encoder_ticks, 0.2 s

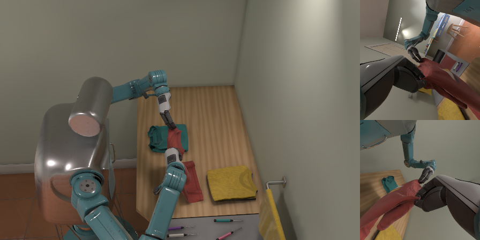R joints 86 63 -55 126 117 -49 -46, 424 -105 1100, 37 43 -82, -17 90 40, 0, tips 16 44 123, 21 58 125, 4 54 124. L joints 62 44 -23 127 98 -70 -34, 426 92 1099, 38 -44 -81, 16 90 -41, 0, tips 17 -42 123, 20 -58 125, 4 -55 124. Torso joints 244. Base. Camera 290 -989 2220, 11 70 -71, 99 -14 2
3027,2766,1422,3485,3374,1495,1528,0,16,44,123,21,58,125,4,54,124,2754,2545,1786,3498,3165,1254,1661,0,17,-42,123,20,-58,125,4,-55,124,244,0,0,2048

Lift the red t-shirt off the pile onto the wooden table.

3042,2753,1457,3459,3426,1479,1514,0,17,56,118,20,45,120,4,52,123,2792,2534,1808,3476,3204,1246,1668,0,17,-54,118,20,-46,121,5,-52,123,244,0,0,2048
